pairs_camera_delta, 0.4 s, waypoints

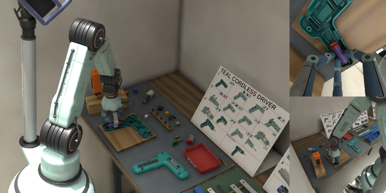R -147 114 1907, 0 80 60, -65 45 -61, 22, tips 0 -16 146, 26 13 145, -10 5 148. Base. Camera 1263, 0 -80 -59

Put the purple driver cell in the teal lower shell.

position x=+0 y=-2 z=-1 grip=+3 thumb thumb_x=+0 thumb_y=-1 thumb_z=+0 index index_x=-3 index_y=+0 index_z=+1 middle middle_x=-6 middle_y=+5 middle_z=-1 | base forward=+0 left=+0 turn_left=+0.0
